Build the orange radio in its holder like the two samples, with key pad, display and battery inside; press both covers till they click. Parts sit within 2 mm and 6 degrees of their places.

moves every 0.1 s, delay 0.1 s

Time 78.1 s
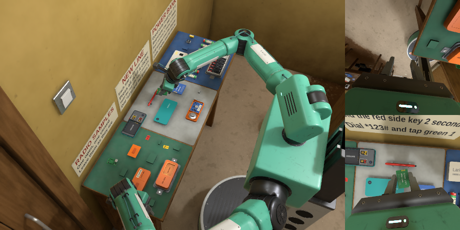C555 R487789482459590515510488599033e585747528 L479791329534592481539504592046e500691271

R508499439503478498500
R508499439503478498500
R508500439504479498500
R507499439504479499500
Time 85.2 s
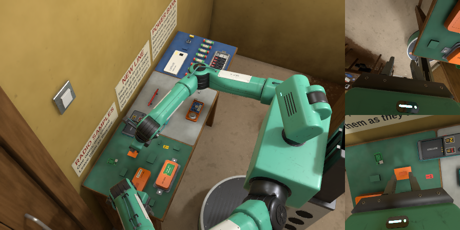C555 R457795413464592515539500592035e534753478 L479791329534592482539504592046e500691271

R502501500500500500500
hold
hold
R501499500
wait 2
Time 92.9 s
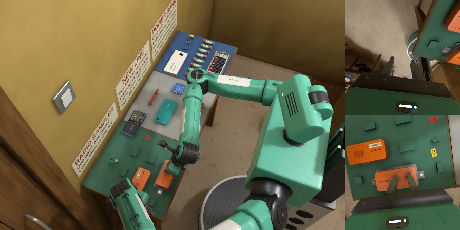C555 R495800388464592515540500592027e531755471 L479792329534592482539504592046e500691271

hold
hold
R502501501
hold
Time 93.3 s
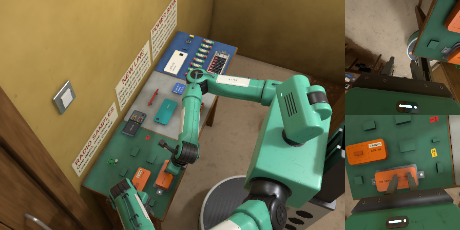C555 R495800388465592515540500592027e531755471 L479791329534592482539504592046e500691271

R502501501500500499510
R502501501500500499505
hold
hold
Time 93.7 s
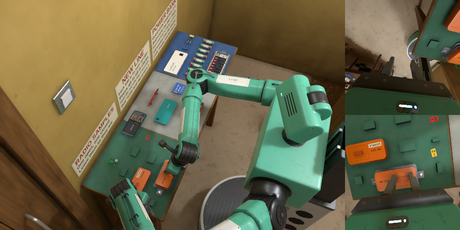C555 R495800388465593515540500592032e531755471 L479791329534592482539504592046e500691271

hold
hold
R501494501
R502487501499500500500
R506476502497499501500
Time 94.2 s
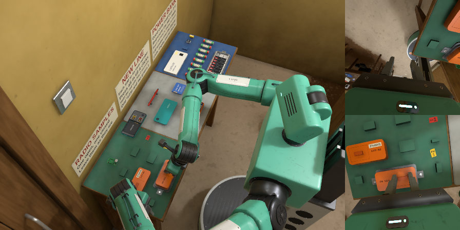C555 R495798388466593514540500592032e531753472 L479791329534592482539504592046e500691271

R512467504495499501516e503481515
R521462508493499501500e506478521
R528461512492499500531e510477527
R531465512493499500500e510479523
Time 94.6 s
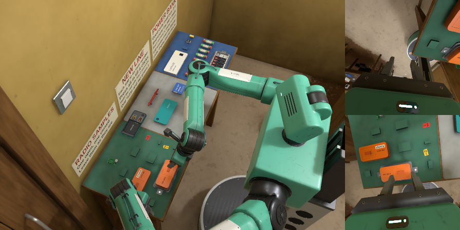C555 R503782391464593505538510592064e533745480 L479791329534592482539504592046e500691271

R528470511496499500516e509477519 Le499502501
R519481507e505481511
R509489503
R504496501
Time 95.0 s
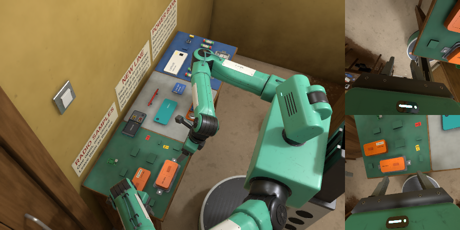C555 R511773394464593501537513592080e536737485 L479791329534592482539504592046e500691271

R502499501
hold
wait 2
R501500501499500500500
hold
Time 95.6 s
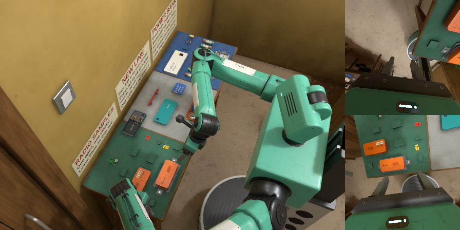C555 R511773394464593501537513592080e536737486 L479791329534592482539504592046e500691271

hold
hold
R501499500
hold
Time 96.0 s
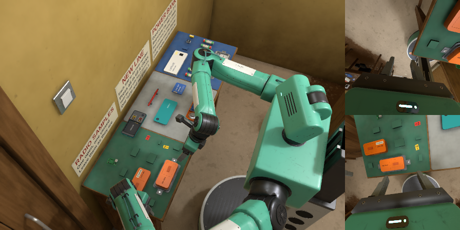C555 R511773394464593500537514592080e536737486 L479791329534592482539504592046e500691271

hold
hold
hold
hold
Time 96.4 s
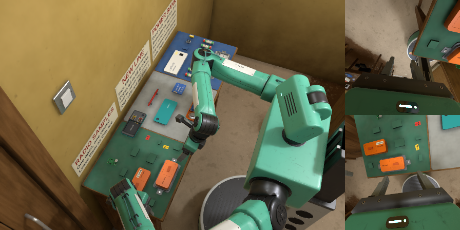C555 R511773394464593500537514592080e536737486 L479791329534592482539504592046e500691271

hold
hold
hold
hold
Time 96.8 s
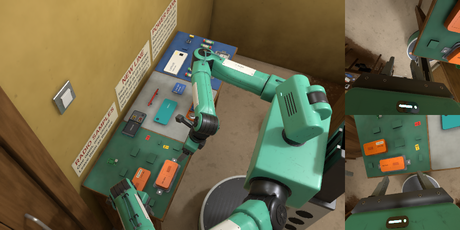C555 R511773394464593500537514592080e536737486 L479791329534592482539504592046e500691271

done
